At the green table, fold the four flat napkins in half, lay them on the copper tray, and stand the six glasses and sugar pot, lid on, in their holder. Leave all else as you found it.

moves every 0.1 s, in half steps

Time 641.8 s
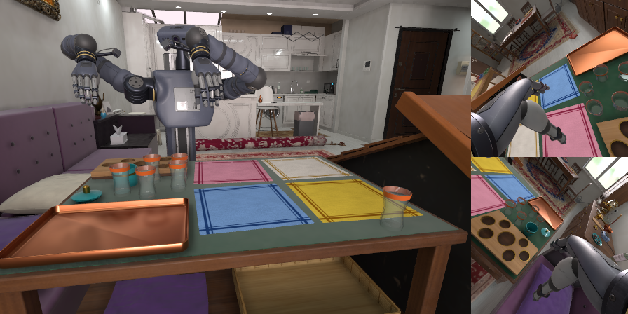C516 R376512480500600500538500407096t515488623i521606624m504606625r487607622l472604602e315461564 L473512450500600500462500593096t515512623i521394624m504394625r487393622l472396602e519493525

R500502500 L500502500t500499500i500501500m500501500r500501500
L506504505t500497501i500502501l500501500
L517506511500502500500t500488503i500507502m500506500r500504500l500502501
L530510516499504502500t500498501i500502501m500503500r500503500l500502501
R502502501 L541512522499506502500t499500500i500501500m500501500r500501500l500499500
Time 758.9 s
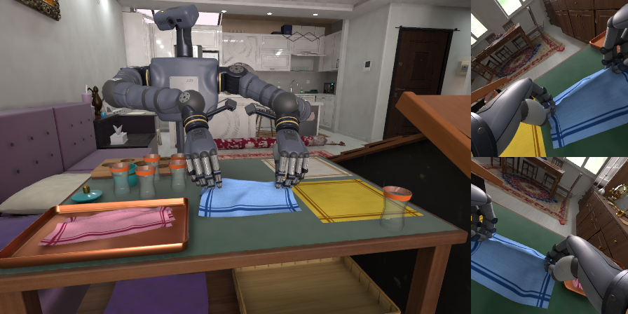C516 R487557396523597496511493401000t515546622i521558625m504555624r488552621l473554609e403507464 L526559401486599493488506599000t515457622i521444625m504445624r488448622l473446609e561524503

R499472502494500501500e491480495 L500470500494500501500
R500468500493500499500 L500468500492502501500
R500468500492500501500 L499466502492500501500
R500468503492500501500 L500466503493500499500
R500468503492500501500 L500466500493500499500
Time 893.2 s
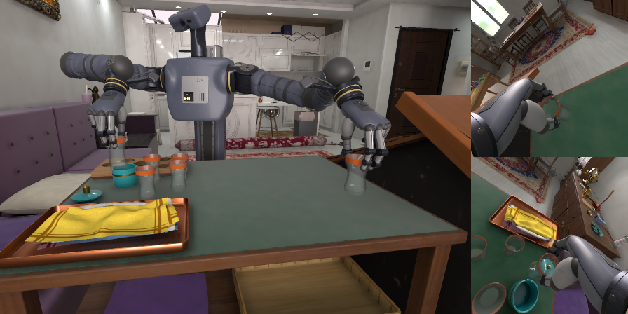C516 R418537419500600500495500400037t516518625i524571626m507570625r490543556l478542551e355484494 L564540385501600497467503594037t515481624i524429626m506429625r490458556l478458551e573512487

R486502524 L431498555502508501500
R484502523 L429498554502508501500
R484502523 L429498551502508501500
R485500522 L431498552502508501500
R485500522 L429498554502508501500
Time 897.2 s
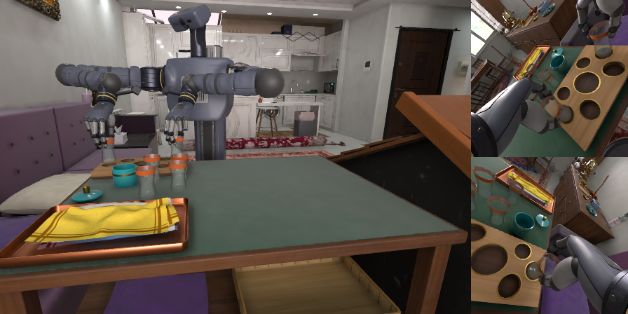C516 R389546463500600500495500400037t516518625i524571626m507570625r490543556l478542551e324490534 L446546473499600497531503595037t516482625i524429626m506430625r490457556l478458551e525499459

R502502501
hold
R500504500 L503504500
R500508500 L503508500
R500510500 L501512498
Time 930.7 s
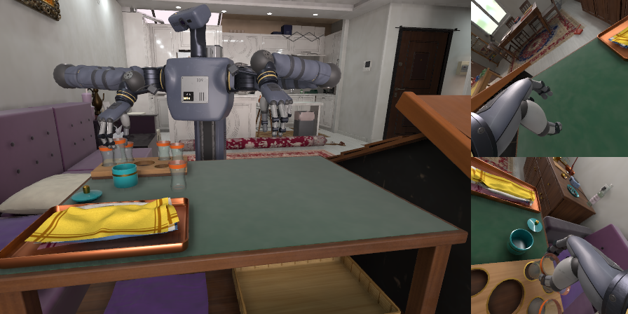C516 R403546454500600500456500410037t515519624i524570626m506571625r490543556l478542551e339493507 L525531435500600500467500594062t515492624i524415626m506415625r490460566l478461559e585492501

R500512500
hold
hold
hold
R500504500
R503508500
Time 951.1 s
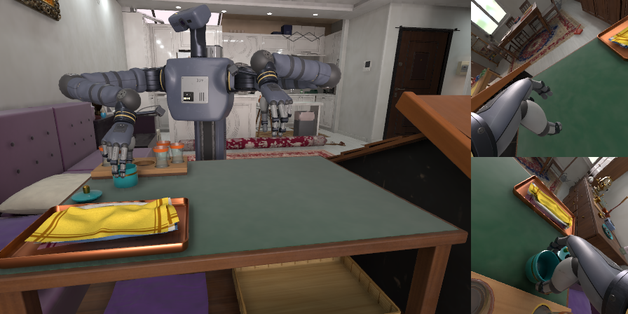C516 R416560433492600499509500400072t515503624i524591625m507590625r490540566l479539560e348502499 L525531435500600500467500594062t515492624i524415626m506415625r490460566l478461559e585492501

Rt500504500i500495500m500495500
Rt500504500i500495500m500495500
Rt500499500i500495500m500495500
Ri500495500m499500500
Rt500505500i500499500m500499500
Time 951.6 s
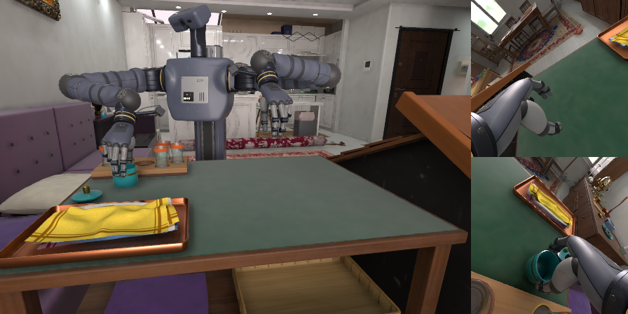C516 R416560433492600499509500400066t515503624i524584625m506584625r490540566l479539560e348502499 L525531435500600500467500594062t515492624i524415626m506415625r490460566l478461559e585492501

Rt500515500i499498500m500497500r500500498l500501498
Rt501522499i499494500m500492499r500500497l501500497
Ri499491500m500491499l501500497
Rt501519498i499489499m500489498r500500497l501500497
Rr500500497
Rl500500498
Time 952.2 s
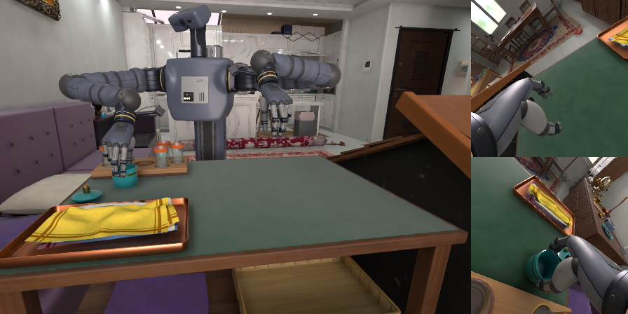C516 R416560433492600499509500400062t515507624i524584625m506584625r490540561l479539555e348502499 L525531435500600500467500594062t515492624i524415626m506415625r490460566l478461559e585492501

Rr500500497l500500498
hold
R500498500t501520499r500501497l500501498
R500490500
R500480500
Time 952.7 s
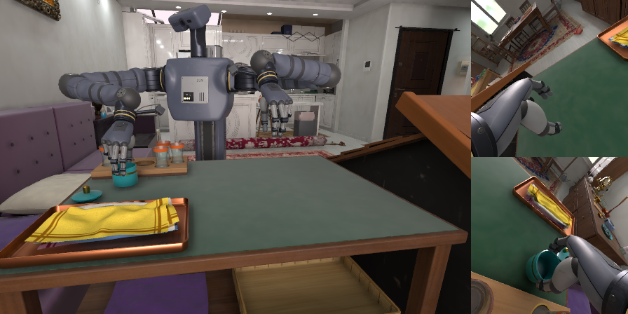C516 R416559433492600500509500400062t515507624i524584625m506584625r490541558l479540552e348502499 L525531435500600500467500594062t515492624i524415626m506415625r490460566l478461559e585492501

R500472500i499491500r500501498l500501499
R500464500
R500458500
R500456500r499502499l500501499
R500456500e497468500
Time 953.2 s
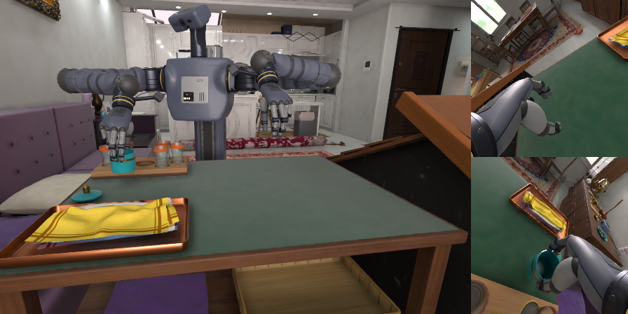C516 R416548433492600499509500400062t515507625i524584626m506584625r490543556l478542551e347497499 L525531435500600500467500594062t515492624i524415626m506415625r490460566l478461559e585492501

R500454500e500464500
R502456501
R500456503
R499456504
R500460513
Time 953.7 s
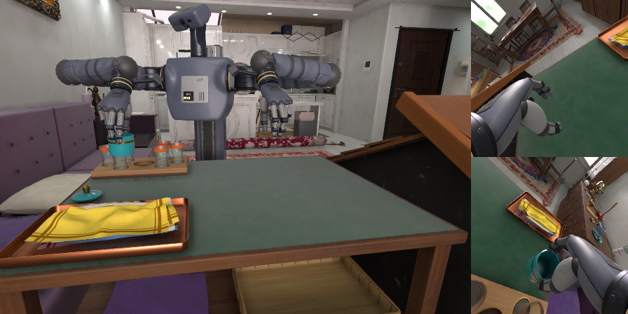C516 R416536433492600499509500400062t515507625i524584626m506584625r490543556l478542551e347490499 L525531435500600500467500594062t515492624i524415626m506415625r490460566l478461559e585491501

R502472532
R504484549
R504496557
R504500557e485490516
R505502558e485486516
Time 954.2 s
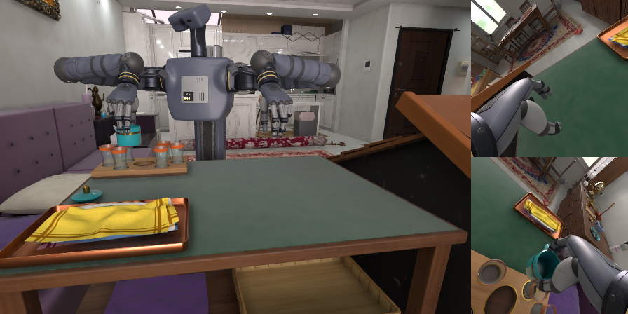C516 R417532446492600499509500400062t515507625i524584626m506584625r490543556l478542551e343487503 L525531435500600500467500594062t515492624i524415626m506415625r490460566l478461559e585492501

R504502559
R504502559
R504502559
R505502558
R503508551
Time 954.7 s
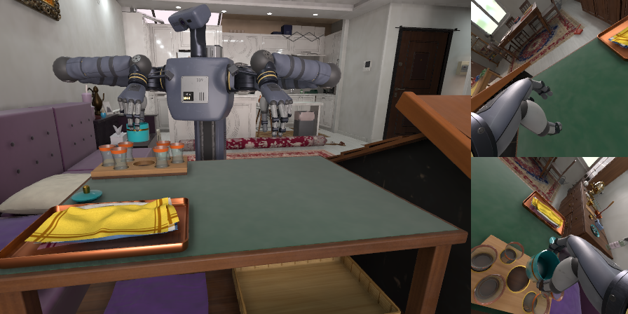C516 R418532464492600499509500400062t515507625i524584626m506584625r490543556l478542551e340487506 L525531435500600500467500594062t515492624i524415626m506415625r490460566l478461559e585492501

R503522538
R503532525
R501538511e497508500
R499540502
R500538500
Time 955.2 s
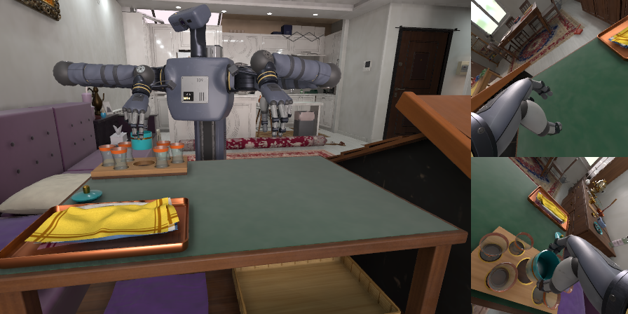C516 R418541468492600499509500400062t515507625i524584626m506584625r490543556l478542551e339490507 L525531435500600500467500594062t515492624i524415626m506415625r490460566l478461559e585492501

R500534500
R500530500
R500526500
R502524501
R502524501
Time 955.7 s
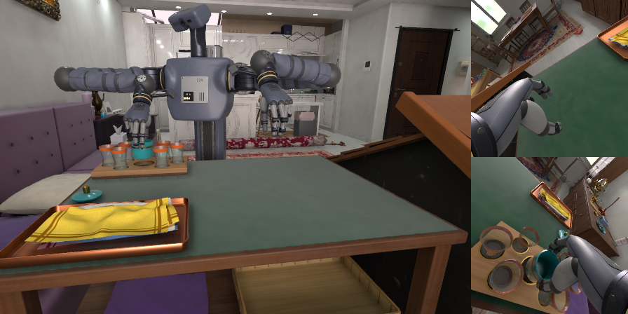C516 R418548468492600500509500400062t515507625i524584626m506584625r490543556l478542551e340495506 L525531435500600500467500594062t515492624i524415626m506415625r490460566l478461559e585492501

R500520500
R500516500
R500514500
R500510500
hold
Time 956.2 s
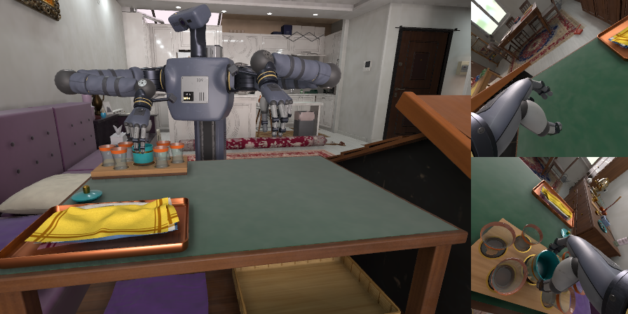C516 R418552468492600499509500400062t515507625i524584626m506584625r490543556l478542551e340498506 L525531435500600500467500594062t515492624i524415626m506415625r490460566l478461559e585492501

R500502500
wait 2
R500504500
R500508500
R500510500
R500510500
R500512500
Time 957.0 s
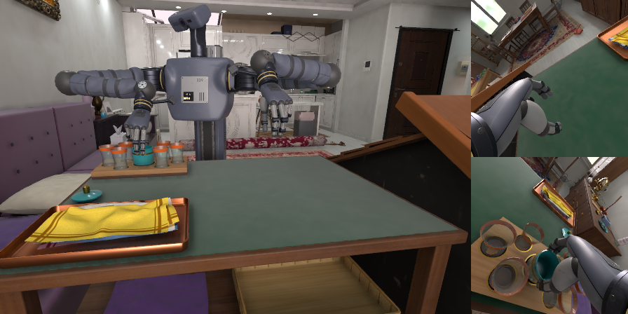C516 R418553468492600500509500400062t515507625i524584626m506584625r490543556l478542551e340499506 L525531435500600500467500594062t515492624i524415626m506415625r490460566l478461559e585492501

R500512500
R500510500
R500510500
R499512502e500496500
R500512503e501494498
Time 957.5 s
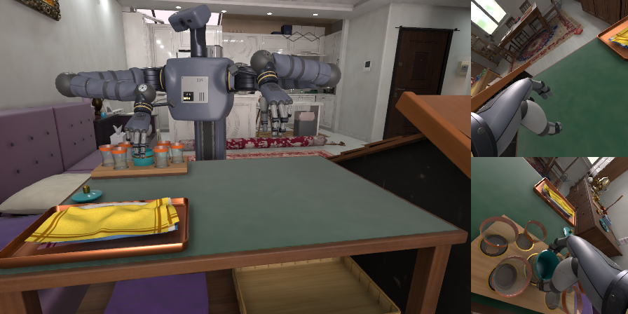C516 R418556468492600500509500400062t515507625i524584626m506584625r490543556l478542551e340500506 L525531435500600500467500594062t515492624i524415626m506415625r490460566l478461559e585492501

R502510501
R500512500
R500510500
R500502500
hold
hold
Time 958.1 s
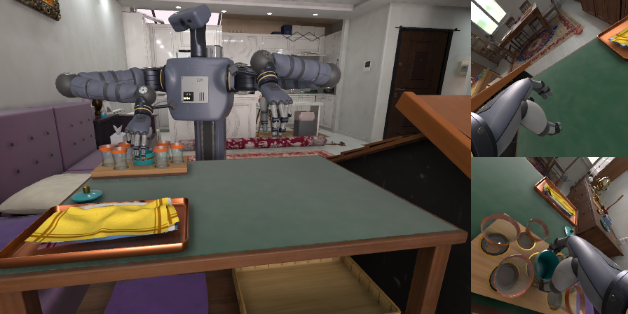C516 R418558468492600499509500400062t515507625i524584626m506584625r490543556l478542551e340501506 L525531435500600500467500594062t515492624i524415626m506415625r490460566l478461559e585492501

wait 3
Rt501519498i500491499m499491499
Rt500509500i500496500m500496500
Rt500499500i500501500m501500500
Rt500498500i500502500m500502500
Rt500498500i500503500m500503500
Rt500497500i500504500m500504500
Rt500494500i500507500m500507500r500498502l500499502
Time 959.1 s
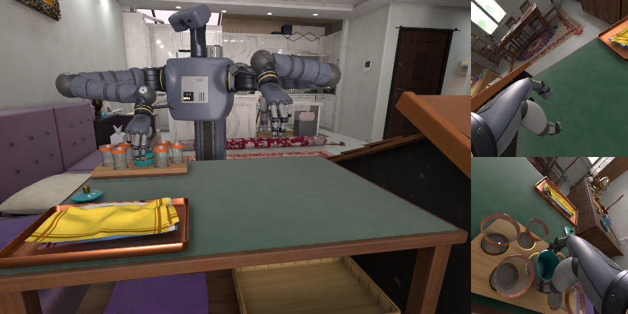C516 R418558468492600499509500400069t515504624i524587625m506587625r490543556l478542551e340501506 L525531435500600500467500594062t515492624i524415626m506415625r490460566l478461559e585492501

Rt500496500r500499504l500499503
Rr500498507l501498506
Rl501499504
Rr500500504l500500502
Rt500501500r500500502l500500502
Rr500500502
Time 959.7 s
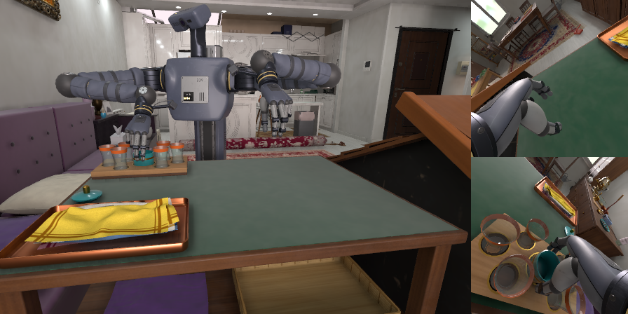C516 R418558468492600499509500400078t515500624i524593625m506593625r490541564l478540557e340501506 L525531435500600500467500594062t515492624i524415626m506415625r490460566l478461559e585492501

Rr500500502
Rr500500502l501500501
Rr500499501
R499498502r500499501
R499492502l500499501
R500484500
R500478500
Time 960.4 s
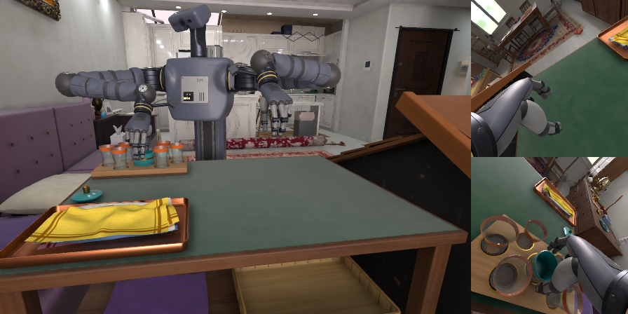C516 R418556468492600499509500400078t515500624i524593625m506593625r490540566l478539559e340500506 L525531435500600500467500594062t515492624i524415626m506415625r490460566l478461559e585492501

R500470500
R500466500
R500464500
R500464500
R500464497
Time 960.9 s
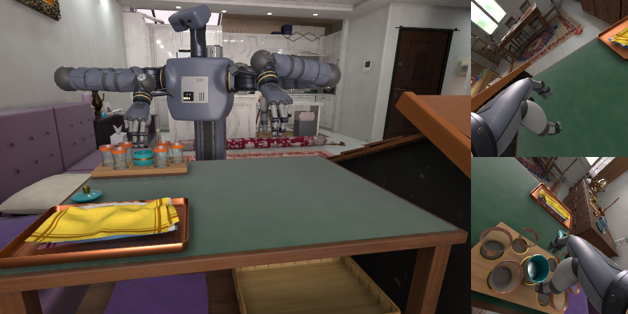C516 R418546468492600499509500400078t515500624i524593625m506593625r490540566l478539559e340495506 L525531435500600500467500594062t515492624i524415626m506415625r490460566l478461559e585492501

R498464493t500501500i499499500m500499500
R493472479501500498500t500503500e499474504
R487486459500500497500t500509501i499496501m500495500r500500498l501500499e497482508
R482496445501500496500t500501500i500499500m500499500r500501500l501500500e493492509
R482502439501500496500t500506500i500497500m500497500r500500499l501500499
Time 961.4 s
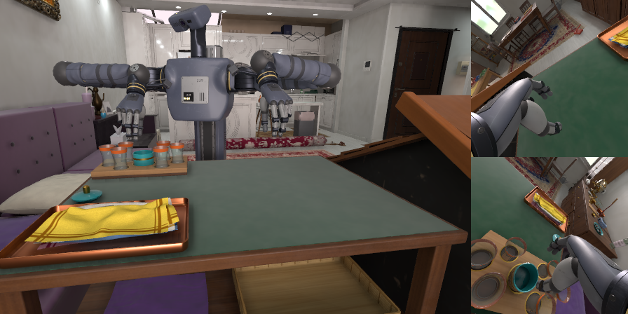C516 R416539462493600500509500400070t515506625i523591626m506590625r490540565l479539559e339491508 L525531435500600500467500594062t515492624i524415626m506415625r490460566l478461559e585492501

R481506437498500496500t500501499i500499499m500496500r500500501l500500501
R481508437498500496500t500503500i500497500m500495500
R482506439499500494500t500504500i500496500m500495500
R482506439i500495500m500495500
R482510439500500497500t500504500i500496500m500495500
